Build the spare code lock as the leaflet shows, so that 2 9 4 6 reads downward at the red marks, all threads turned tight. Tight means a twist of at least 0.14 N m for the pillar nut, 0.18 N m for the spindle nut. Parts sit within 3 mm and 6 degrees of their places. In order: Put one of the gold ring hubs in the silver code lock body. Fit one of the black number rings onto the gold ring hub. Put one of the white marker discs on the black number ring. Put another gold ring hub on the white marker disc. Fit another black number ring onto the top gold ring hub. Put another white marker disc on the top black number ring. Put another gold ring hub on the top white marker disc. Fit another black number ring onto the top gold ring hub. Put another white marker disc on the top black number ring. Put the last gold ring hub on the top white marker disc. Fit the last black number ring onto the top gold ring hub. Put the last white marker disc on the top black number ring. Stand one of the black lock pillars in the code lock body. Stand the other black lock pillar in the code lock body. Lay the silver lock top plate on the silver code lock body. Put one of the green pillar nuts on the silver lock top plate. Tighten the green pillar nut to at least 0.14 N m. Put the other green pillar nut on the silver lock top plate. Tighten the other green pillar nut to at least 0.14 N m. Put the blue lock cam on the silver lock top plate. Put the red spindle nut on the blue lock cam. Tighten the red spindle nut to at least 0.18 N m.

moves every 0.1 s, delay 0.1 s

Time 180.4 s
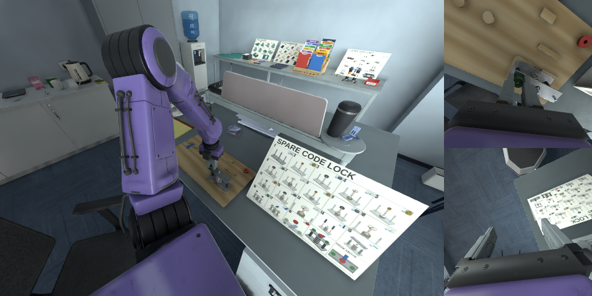C542 R609544252500600500444500583094e583519177 L490638369500600500589500454019e467516323 E556542

hold
hold
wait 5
L500499500500500500510
L500499500500500500509
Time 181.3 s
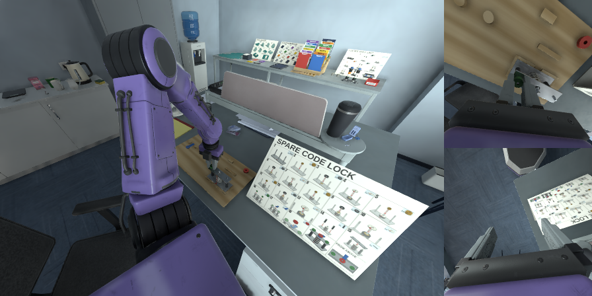C542 R609544252500600500444500583094e583519177 L490638369500600500589500455019e467517323 E556542

hold
hold
L500500499500488500500
L500500499500468500500
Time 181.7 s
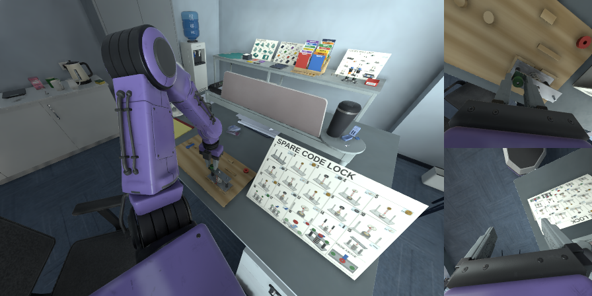C542 R609544252500600500444500583094e583519177 L490638369500600500591500458028e468516323 E556542

L500500499500449500500e528496494
L500500500500440500500
L500500500500438500500
L500500500500439500500
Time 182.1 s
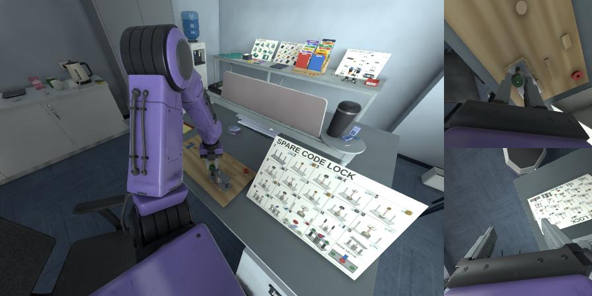C542 R609545252500600500444500583094e583519177 L489638369500600500599500517028e475515321 E556542

L500500500500439500500e531502493
L500500500500439500500
L500499500500439500500
L500499500500439500500e529505494
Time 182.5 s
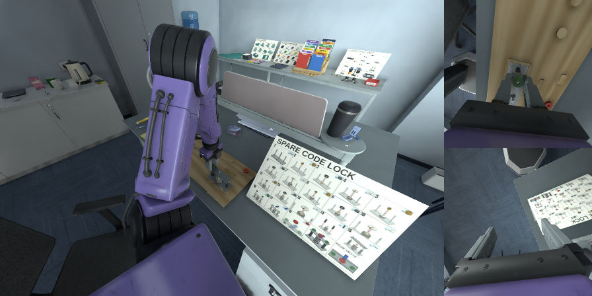C542 R609544252500600500444500583094e583519177 L490637369500600500550500587028e489516318 E556542

L499500500500439500500
L499500500500439500500
L500500500500439500500e526509494
L500500500500439500500
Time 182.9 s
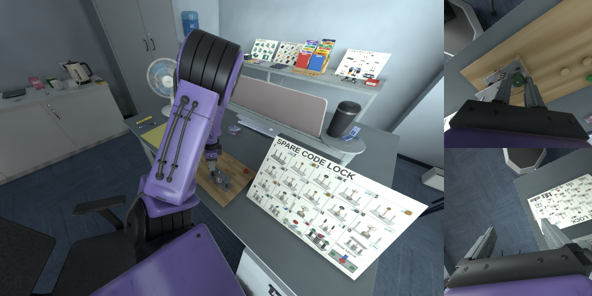C542 R609545252500600500444500583094e583519177 L489638369500600500474500597028e499519316 E556542

L500500500500439500500
L500500500500439499500e523511495
L500500500500438499500
L500500500500438500500
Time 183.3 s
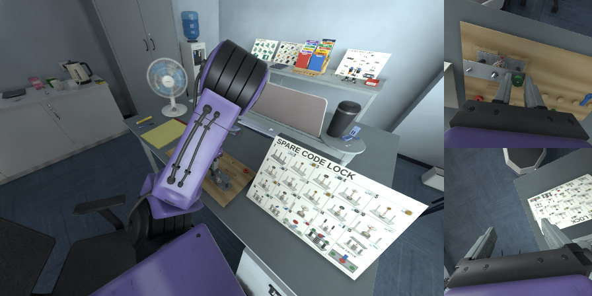C542 R609544252500600500444500583094e583519177 L489638369500600500419500559028e505521314 E556542

L500500500500438500500
L500500500500439500500e517511496
L500500500500439500500
L500500500500439500500e515511496
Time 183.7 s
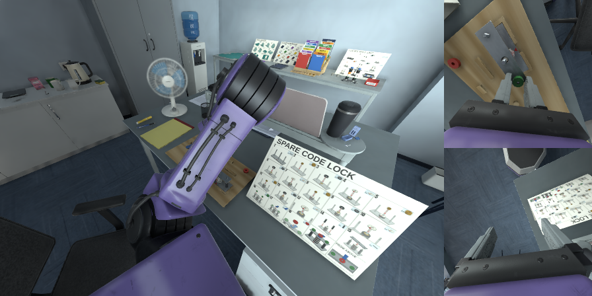C542 R609544252500600500444500583094e583519177 L489638369500600500401500484028e512525312 E556542

L500500500500439499500
L500500500500438499500e512510497
L500500500500450500500
L500501499500471500500
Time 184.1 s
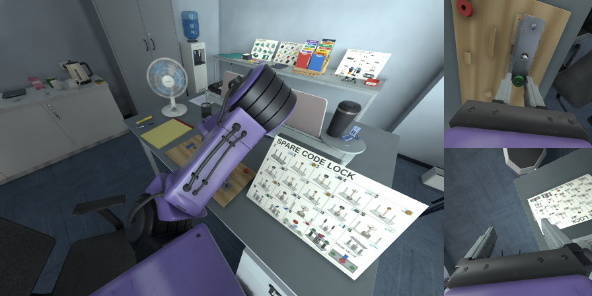C542 R609544252500600500444500583094e583519177 L489637369500600500441500419028e517529311 E556542

hold
hold
hold
L500500500500500500472
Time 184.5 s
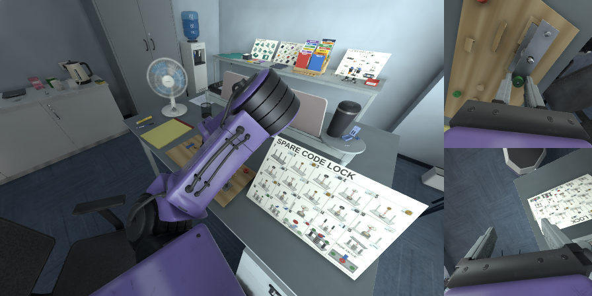C542 R609544252500600500444500583094e583519177 L490638369500600500455500411028e519530310 E556542

hold
hold
hold
L500500500500504500500
L500500500500522500500
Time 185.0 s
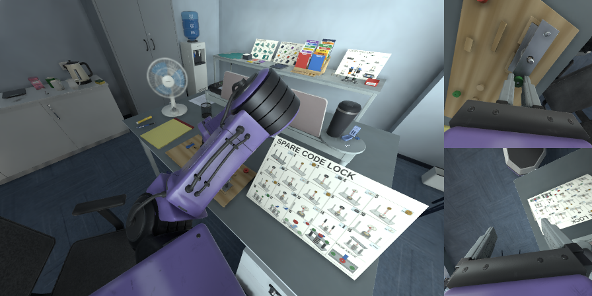C542 R609544252500600500444500583094e583519177 L490638369500600500455500411019e519530311 E556542

L500500500500543500500e493495503
L500500500500557500500
L500500500500561500500
L500500500500561500500e487491504
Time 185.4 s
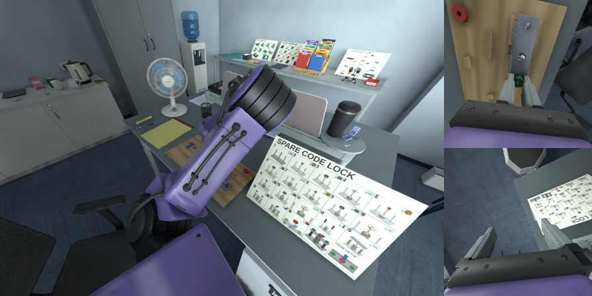C542 R609544252500600500444500583094e583519177 L489638369500600500422500438019e516528311 E556542

L500500500500561500500
L500500500500562500500
L500500500500562500500e484490504
L500500500500562500500
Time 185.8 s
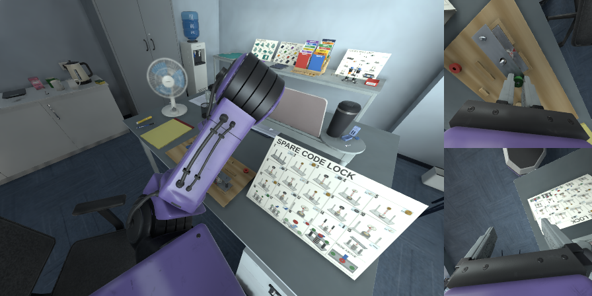C542 R609545252500600500444500583094e583519177 L489638369500600500401500511019e511525313 E556542

L500500500500561500500
L500499500500562500500
L500499500500562500500e478491505
L500499500500562500500
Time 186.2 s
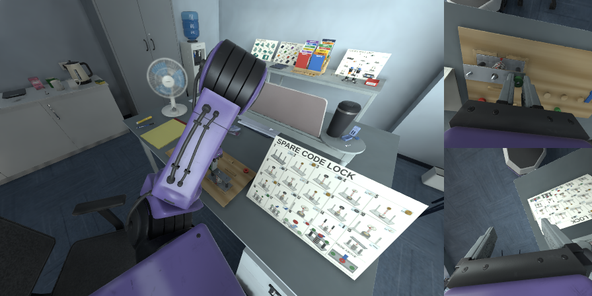C542 R609545252500600500444500583094e583519177 L489638369500600500438500578019e504521315 E556542

L500499500500561500500
L500499500500561500500
L500499500500561500500e474493507
L500499500500562500500
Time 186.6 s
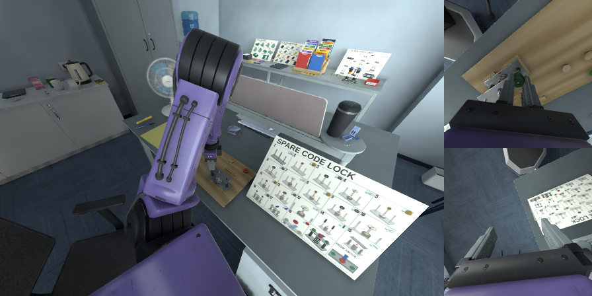C542 R609544252500600500444500583094e583519177 L489638369500600500511500599019e495517317 E556542

L500499500499562499500
L500499500499561499500e472497506
L500499500499561499500
L500499500500561500500
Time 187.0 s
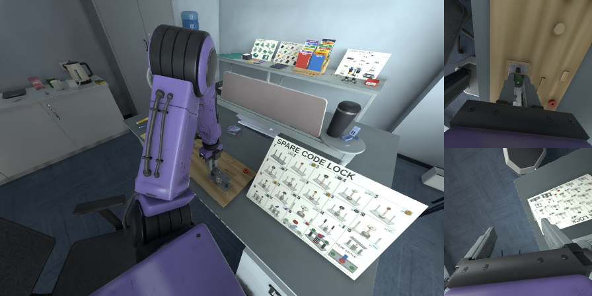C542 R609545252500600500444500583094e583519177 L489638369500600500578500562019e485516319 E556542

L500499500500561500500
L500499500500561499500
L500499500500558499500e470502506
L500499500500540499500
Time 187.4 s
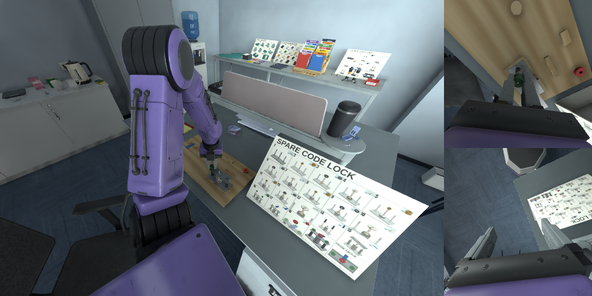C542 R609544252500600500444500583094e583519177 L489638369499600500599501489019e474516321 E556542

hold
hold
hold
L500499500500500500510
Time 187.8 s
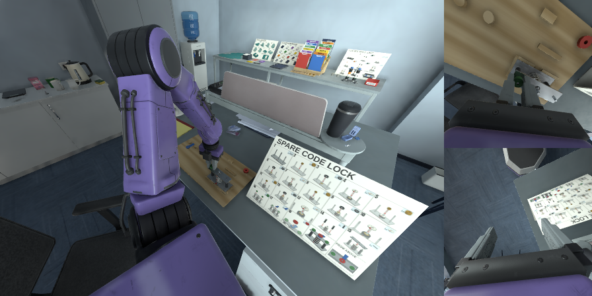C542 R609545252500600500444500583094e583519177 L489638369500600500589500455019e470516322 E556542

L500499500500500500509
hold
hold
L500500499500496499500
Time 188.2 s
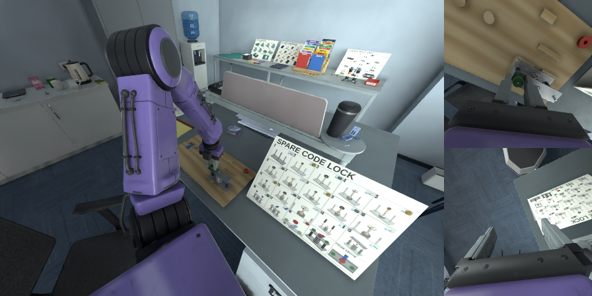C542 R609545252500600500444500583094e583519177 L489638370500600500589500455028e470516322 E556542

L500500499500478499500
L500500499500458500500
L500500500499443500500
L500500500499439500500
